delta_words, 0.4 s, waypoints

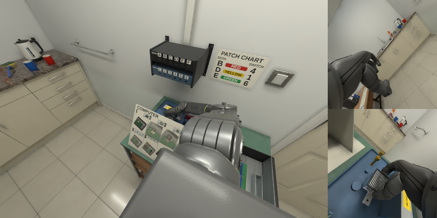R 46 711 589, -5 100 2, -83 -5 56, 49, tips 13 8 104, 20 69 105, 5 69 105, -8 35 48, -18 35 43. L -564 395 -104, -40 91 13, 71 40 -58, 28, tips 13 -11 91, 13 -67 92, 5 -36 62, -8 -34 55, -18 -33 50. Base. Head -60 46. Camera 773, 0 72 70, 100 0 0

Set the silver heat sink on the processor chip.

R right 55 up 66 near 19 tipaway 9 ccw 11 tipleft 8 close 15t502524496i499487498m500487497r500501499l500500500 L right 1 near 1 open 1t499501500i500500500m500500500l500500500 B500500500 E501500
